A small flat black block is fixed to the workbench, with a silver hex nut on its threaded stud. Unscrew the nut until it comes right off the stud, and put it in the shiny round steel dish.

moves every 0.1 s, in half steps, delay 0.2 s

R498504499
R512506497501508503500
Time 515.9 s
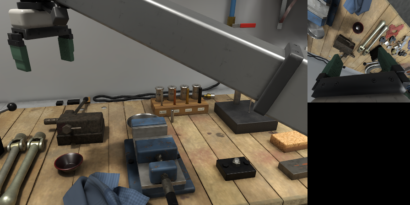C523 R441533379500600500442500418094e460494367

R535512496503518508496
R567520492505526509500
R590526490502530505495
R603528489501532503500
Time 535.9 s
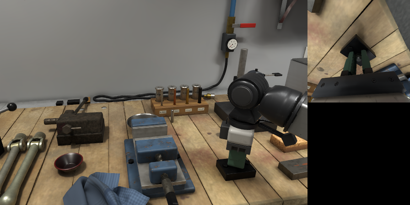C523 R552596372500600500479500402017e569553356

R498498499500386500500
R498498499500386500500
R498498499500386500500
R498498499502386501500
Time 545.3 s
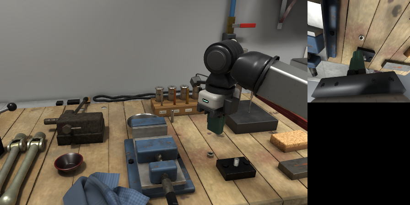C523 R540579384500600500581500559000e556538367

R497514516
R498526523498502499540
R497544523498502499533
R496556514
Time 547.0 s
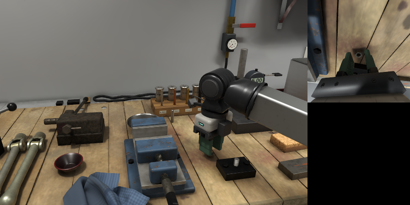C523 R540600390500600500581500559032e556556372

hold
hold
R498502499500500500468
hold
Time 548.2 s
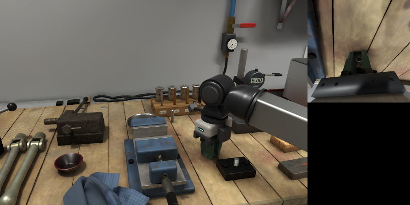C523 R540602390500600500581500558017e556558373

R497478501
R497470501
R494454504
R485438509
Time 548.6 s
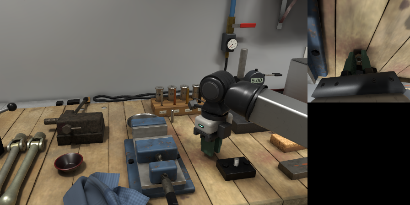C523 R540598390500600500581500558017e556554373

R466426527
R446426542500502500500
R426440557
R416456566500502500500
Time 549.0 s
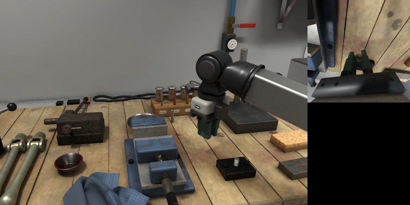C523 R534583395500600500582500558017e550541378

R411468572500502500500
R411478572
R408488573502502501500
R408496573502504501500
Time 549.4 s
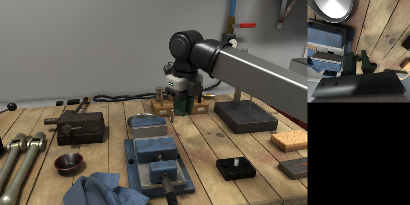C523 R517575409500600499582500557017e533533392

R408508573
R412522570500502500500
R426550557500502500500
R446572542
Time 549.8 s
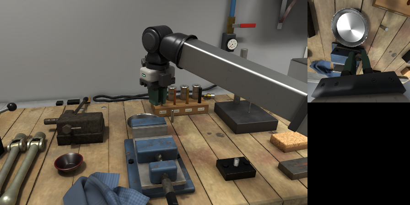C523 R498576424500600500583500555017e515534407

R471574522500502500500
R485558509
R496534500
hold
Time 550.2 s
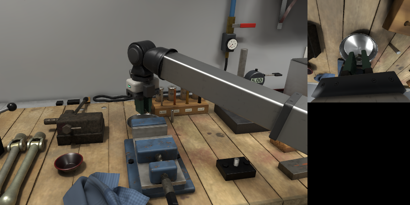C523 R491589429500600500584500554017e508546412

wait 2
R497504501
R497510501
R497514501
R497514501
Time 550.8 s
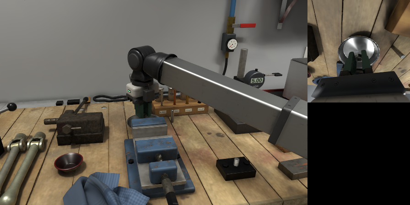C523 R491591430500600500584500554017e508547412

R498514504
R498514504
R499516502
R497514501
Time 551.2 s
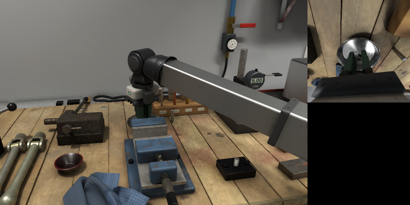C523 R491593430500600500584500554017e508550413

R497514501
R497514503
R499514502
R497514501
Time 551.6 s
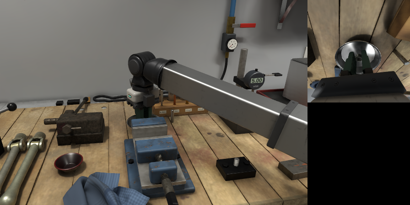C523 R491596430500600500584500554017e508552413

R498514499
R496514500
R498514499
R498514499
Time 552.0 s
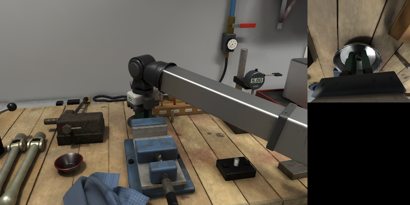C523 R491598431500600500584500554017e508554413

R498502499
hold
hold
hold
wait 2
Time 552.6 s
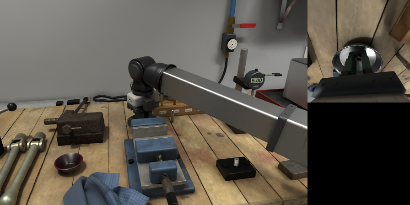C523 R491599431500600500584500554017e508555413

R497502501500500500514
hold
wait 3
R498490499
R498472499
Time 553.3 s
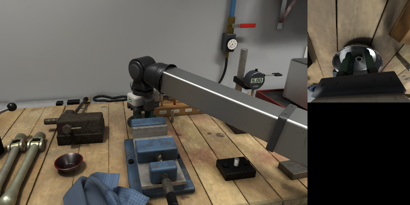C523 R491599431500600500584500554031e508554414

R496448498
R496428498500500500514
R498416499
R498416499501500498529
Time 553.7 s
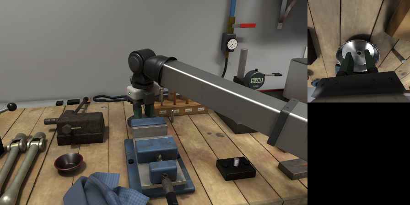C523 R491589431499600500584501554031e508545413

R498428499
R496444500
R497468501500500500500
R498490499
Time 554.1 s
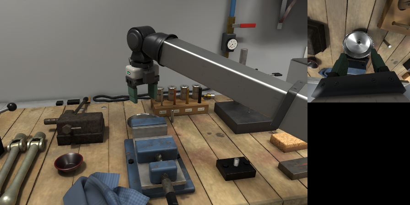C523 R491573431500600500584500554060e507531413

R498502499
hold
hold
hold
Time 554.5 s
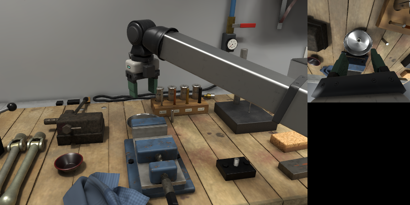C523 R491572431500600500584500554060e507529413

hold
hold
hold
hold
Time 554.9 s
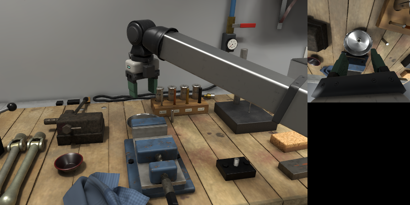C523 R491572431500600500584500554060e507529413

hold
hold
hold
hold
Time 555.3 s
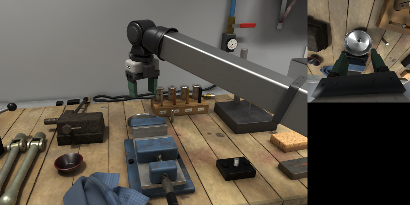C523 R491572431500600500584500554060e507529413

done
